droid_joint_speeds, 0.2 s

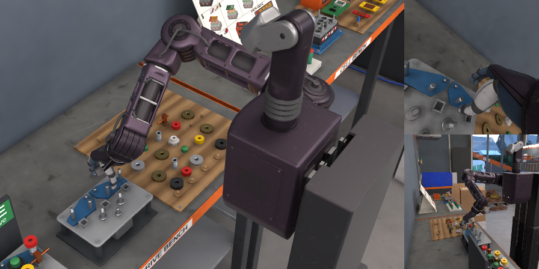R joints 102 0 -123 107 58 -75 128, 453 74 993, -1 0 -100, 98 -18 -1, 55, tips 12 5 105, 20 73 106, 5 73 105, -8 34 52, -19 33 47. Torso joints 760. Base. Camera -275 717 1990, 42 -61 -67, -81 -59 3

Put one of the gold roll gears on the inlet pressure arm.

[0.35, -0.03, 0.00, 0.08, 0.30, 0.12, -0.03, 0.32, 0.000, 0.000, 0.000, 0.000, 0.000, 0.000, 0.000, 0.000, 0.000, 0.000, 0.000, 0.007, 0.005, 0.000, 0.002, 0.001, 0.000, 0.000, 0.00]
